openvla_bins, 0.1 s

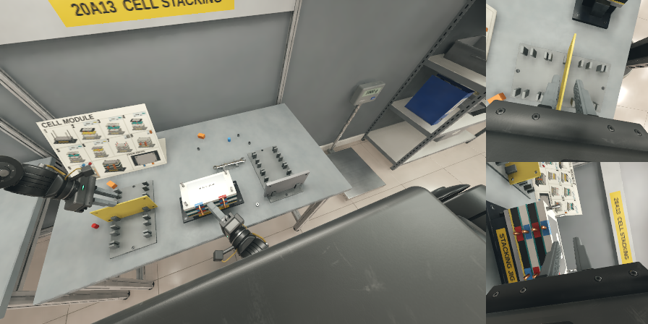R -106 156 603, -70 -57 42, 0 -59 -81, 23. L -470 135 633, 40 41 82, 33 77 -55, 26. Base. Camera 1601, 0 -59 -81

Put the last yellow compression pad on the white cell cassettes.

133 126 128 124 128 126 53 128 130 130 128 128 128 60 128 128 128
